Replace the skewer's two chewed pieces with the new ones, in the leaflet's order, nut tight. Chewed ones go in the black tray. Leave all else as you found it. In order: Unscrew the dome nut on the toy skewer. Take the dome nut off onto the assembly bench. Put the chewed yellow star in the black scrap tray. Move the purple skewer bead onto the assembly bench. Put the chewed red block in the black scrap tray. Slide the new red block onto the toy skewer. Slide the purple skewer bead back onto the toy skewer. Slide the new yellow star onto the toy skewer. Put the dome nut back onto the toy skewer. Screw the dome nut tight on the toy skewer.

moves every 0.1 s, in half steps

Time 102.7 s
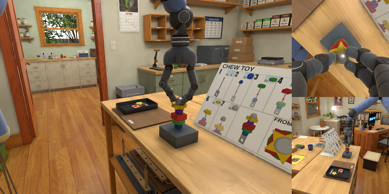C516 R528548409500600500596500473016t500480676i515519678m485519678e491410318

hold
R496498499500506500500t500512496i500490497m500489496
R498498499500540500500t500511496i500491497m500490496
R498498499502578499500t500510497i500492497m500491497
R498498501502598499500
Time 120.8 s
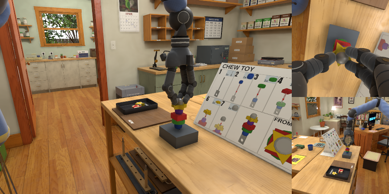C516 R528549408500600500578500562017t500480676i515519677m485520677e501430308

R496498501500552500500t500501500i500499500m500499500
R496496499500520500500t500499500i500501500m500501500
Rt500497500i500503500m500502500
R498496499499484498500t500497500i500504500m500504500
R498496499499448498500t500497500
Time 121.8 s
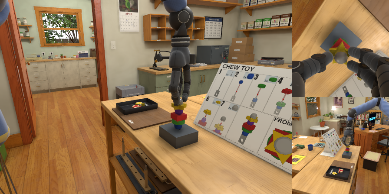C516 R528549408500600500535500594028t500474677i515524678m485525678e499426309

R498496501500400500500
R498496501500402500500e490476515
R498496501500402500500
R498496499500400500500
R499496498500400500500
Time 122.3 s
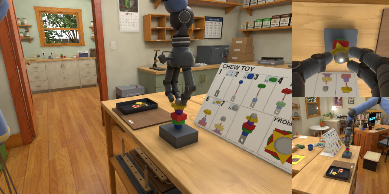C516 R529549408499600500448500585029t500474677i515525678m485525678e496419312

R500496500500402500500
R498498501499402498500
R497496503499400498500
R497496503500398500500e489474520
R498496501500398500500
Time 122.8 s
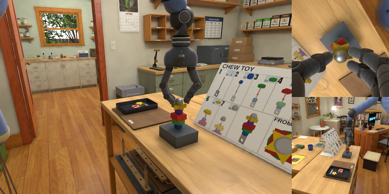C516 R529549409500600499401500511029t500474677i515525678m485525678e492412317

R498498499500398500500
R496496501500396500500
R496496501500396500500
R496496501500396500500e485476521
R496496501500396500500
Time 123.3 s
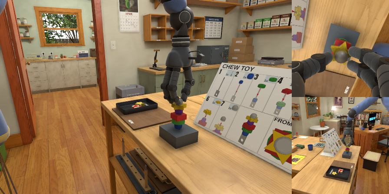C516 R529549409500600499432499427029t500474677i515525678m485525678e488405322

R496496501500396500500
R496496499502398499500
R496496499502398499500
R495496497500396500500e486476525
R494496500500396500500
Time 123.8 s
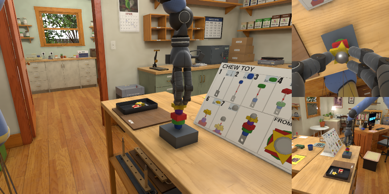C516 R529549409500600500519500402029t500474677i515525678m485525678e484398328

R494496500500396500500
R495496497500396500500
R497496497500398500500t500505500i500495500m500496500e486478529
R497498497500398500500
R496498499500402500500t500505500
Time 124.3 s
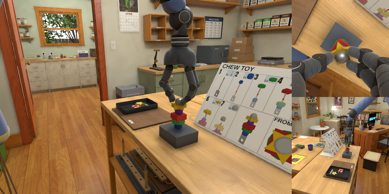C516 R528549409500600500590500457023t500477677i515522678m485522678e479391336

R496496499500434500500t500505500i500495500m500496500
R498496499500472500500t500501500i500499500m500501500
Rt500504498i500497499m500498499
Rt500508497i500495498m500495498
Rt500511496i500492497m500492498
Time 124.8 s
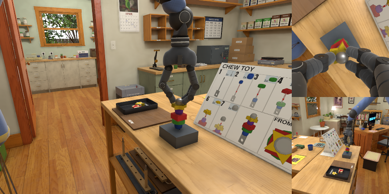C516 R528549409500600500599500486019t500479677i515520678m485521678e477389338

hold
R496496501500504500500t500511496i500491497m500490497
R496496501502538499500t500517493i500486495m500486495
R498496501501578498500t500519492i500485495m500485495
R498496501500598500500m500484495
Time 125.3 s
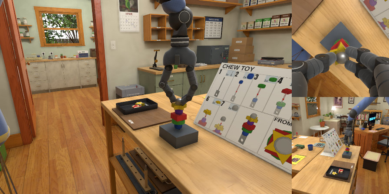C516 R528549409500600500591500460016t500481676i515518678m485520678e479391335

R498498501500602500500e523528479
R498498501500604500500t500519492i500486495m500484494
R498498501500604500500
R498498501500604500500
R498498501500602500500
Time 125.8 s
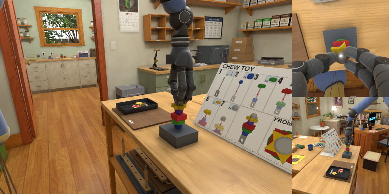C516 R529549409500600500530500405015t500481676i515517677m485519678e483398328

R498498501500602500500e524528483
R498498499500604500500
R498498499499604498500
R498498499500604500500
R498498499500604500500
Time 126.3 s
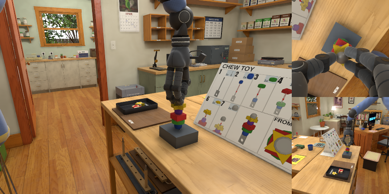C516 R529549409500600500442500419014t500481676i515517677m485519678e488405322

R499500498500602500500
R498500499500602500500e519530486
R498498499500604500500
R498500499500604500500
R498500499500602500500
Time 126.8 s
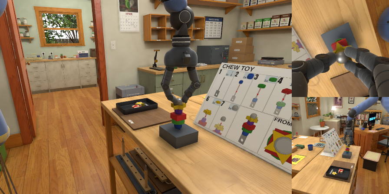C516 R529549409500600500400500509014t500481676i515517677m485519678e492412316

R496500499500602500500
R495500497500602500500
R496500499500602500500
R496500499500602500500e515530487
R496500499500600500500
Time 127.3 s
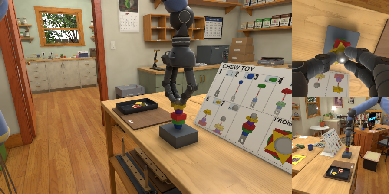C516 R529549408500600500447500585014t500481676i515517677m485519678e496420312

R496500499500598500500
R496500499500598500500
R496500499500600500500
R496500501502598499500
R496500501502598499500
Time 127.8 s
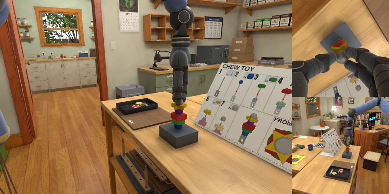C516 R528549408500600500533500595014t500481676i515517677m485519678e499427308

R496500501500598500500e511520495
R496500501500598500500
R496500501500600500500t500517493i500488496
R496500501500576500500t500508497i500494498m500492497
R496500501500542500500t500499500i500501500m500501500
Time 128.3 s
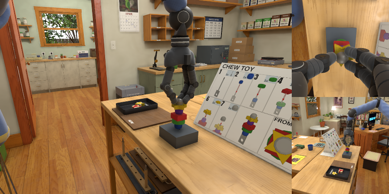C516 R528549409500600500592500539015t500481676i515517677m485519678e501432307

Rt500498500i500502500m500502500
R496498499t500498500i500503500m500503500
R498498499500474500500t500497500i500504500m500503500
R498496499500436500500t500495500i500505500m500504500
R499496498500408500500t500495500i500505500m500504500
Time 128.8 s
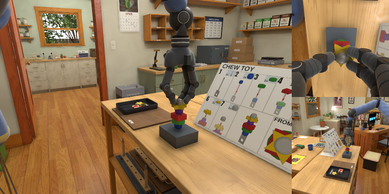C516 R528549409499600500586500551024t500477676i515522678m485524678e501431307

R498494499499400498500t500497500m500501500
R498496499500402500500
R498496499500404500500
R499496498500402500500
R500496500500402500500
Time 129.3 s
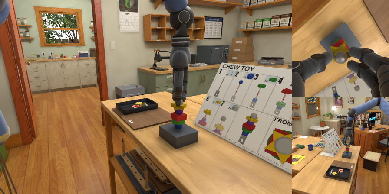C516 R528549408499600500513500599029t500474676i515525678m485525678e498425309

R499498498500402500500e492476515
R498496501499400498500
R498496501499398498500
R498496501500398500500
R498496501500400500500
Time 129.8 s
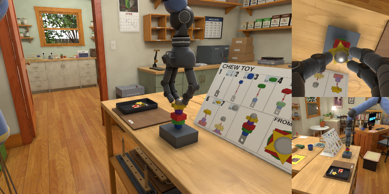C516 R529549408500600500437500578029t500474676i515525678m485525678e495418313

R498496501500398500500
R498496501500396500500
R498496501500398500500e487474520
R496496501500398500500
R496498501500398500500
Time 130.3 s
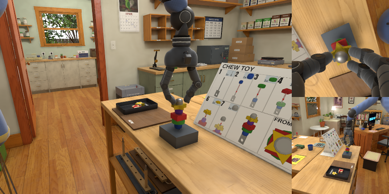C516 R529549409500600499400499497029t500474676i515525678m485525678e491410318

R496496501500396500500
R496496501500398500500
R496496501502398499500
R496496501502398499500
R496496499500398500500e484474523
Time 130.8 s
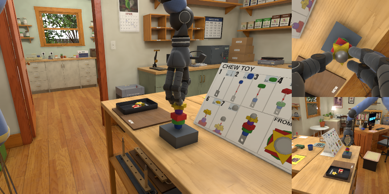C516 R529549409500600500451500413029t500474676i515525678m485525678e488404323

R496496499499398498500
R496496499499398498500
R496496499500398500500
R496496499500398500500
R495498497500402500500t500503500i500498500m500497500
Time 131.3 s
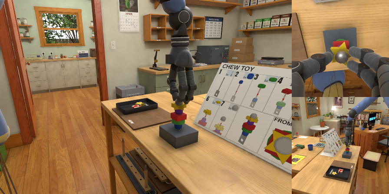C516 R529549409501600500541500409029t500474676i515525678m485525678e483397329

R495498497500434500500t500505500i500496500m500495500
R496500499e511510495
Rt500505500i500496500m500495500e516518489
Rt500505500i500496500m500495500
R498496501500500500500t500499500m500501500
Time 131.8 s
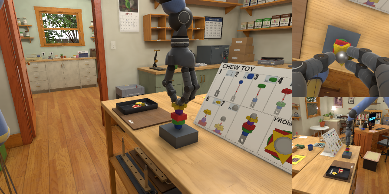C516 R528549409500600500565500424019t500479677i515521678m485520678e482396330

R496496501t500506498i500496499m500495498
Rt500514494i500491497m500490496
Rt500521491i500486495m500484494
R498496499500504500500
R498496501500536500500t500519492i500485494m500484494
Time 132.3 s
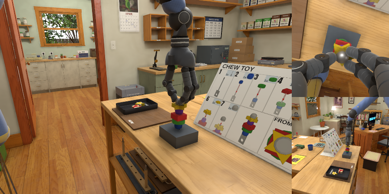C516 R528549409500600500564500424016t500481676i515520678m485518678e482396330

R498498501500574500500
R498498501500596500500
R498498501502600499500m500486495
R498498501502600499500
R498498499500600500500
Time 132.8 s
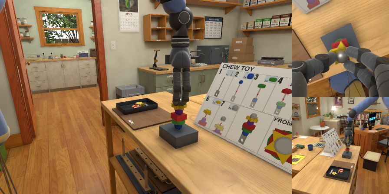C516 R528549409500600500500500400015t500481676i515520677m485518677e487403323

R499498498500600500500e521528488
R500498500500600500500
R498498499500600500500
R498498499500602500500
R498498499500602500500
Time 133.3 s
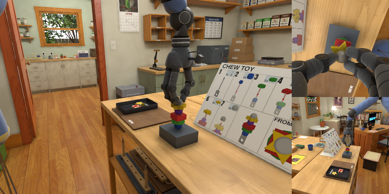C516 R529549409500600500415500447015t500481676i515519677m485518677e491410318

R497498497500600500500
R497498497500594500500
R498500499500588500500
R498500499500584500500
R496500499500582500500e511520495
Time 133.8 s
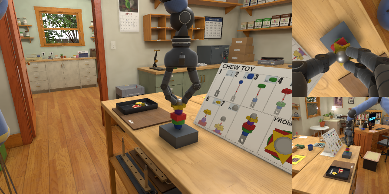C516 R529549409500600500402500520015t500481676i515519677m485518677e495418313

R496500499500572500500
R496500499498562501500
R496500499498554501500
R496500499500552500500
R496500499500552500500
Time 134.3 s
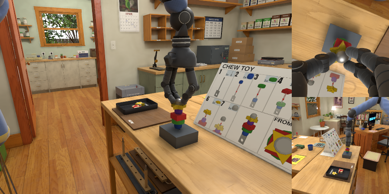C516 R529549409500600500433500574015t500481676i515519677m485518677e496421312

R495500497500552500500
R495500497500552500500
R494500500500552500500
R494500500500540500500
R496500499500526500500
